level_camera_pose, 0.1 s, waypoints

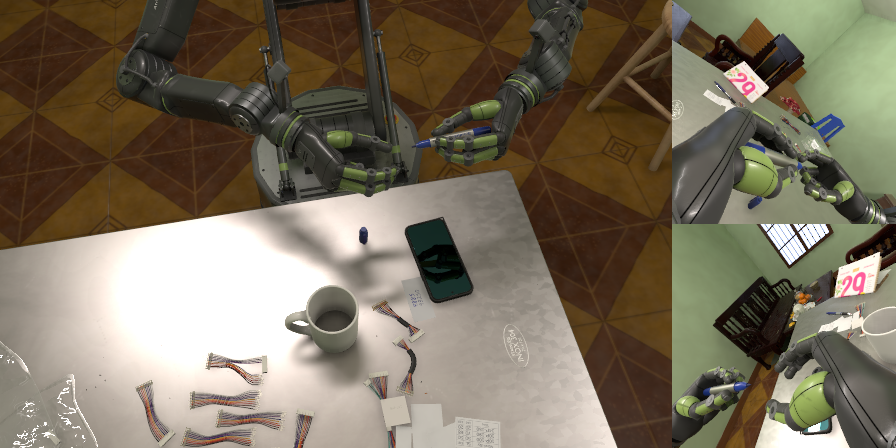R 48 743 552, 97 22 9, 10 -1 -100, 34, tips 15 23 125, 24 72 126, 6 71 125, -10 41 66, -22 39 59. L 133 718 571, -98 10 -17, -17 1 98, 6, tips 16 -36 124, 24 -56 125, 6 -58 125, -10 -43 56, -22 -42 51. Camera 1689, -3 86 51, 100 4 0
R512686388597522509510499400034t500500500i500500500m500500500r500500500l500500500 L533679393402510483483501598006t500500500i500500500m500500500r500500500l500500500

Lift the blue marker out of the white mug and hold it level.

R510688387592538510512497401034m500499500 L533680393402510483483501598000t499490497i499504499m500506498
